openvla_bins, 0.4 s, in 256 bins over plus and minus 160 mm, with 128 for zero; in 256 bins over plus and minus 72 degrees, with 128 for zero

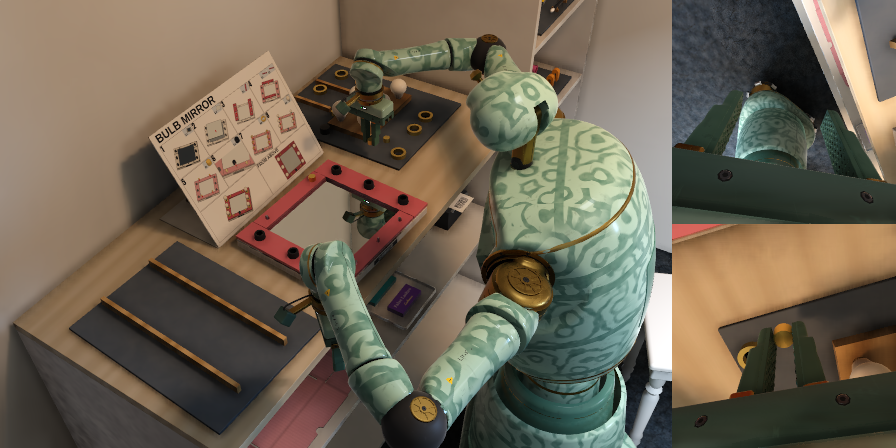R 89 -217 1962, 6 73 68, -78 -39 49, 16. L -5 219 1383, 4 73 68, -25 -66 71, 72. Base. Camera 2029, -5 -73 -68

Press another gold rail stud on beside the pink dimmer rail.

118 180 67 128 128 128 0 128 128 128 128 128 128 167 128 128 128
